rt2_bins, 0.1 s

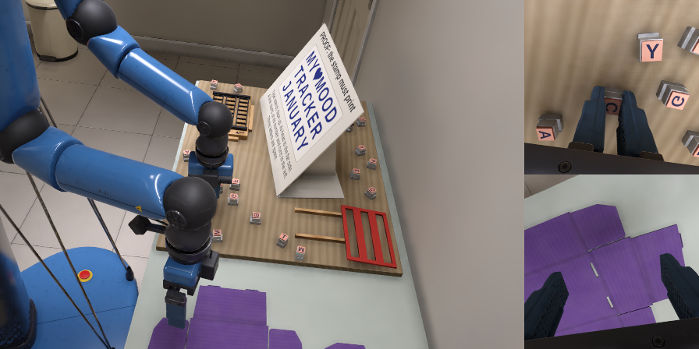R 300 -420 126, 0 0 -100, 50 87 0, 94. L 408 -124 41, 0 0 -100, 97 -25 0, 17. Base. Camera 198 -880 839, 30 68 -67, 95 -30 12

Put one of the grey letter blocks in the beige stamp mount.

0 128 128 128 128 128 128 0 128 128 137 128 128 132 254 128 128 128
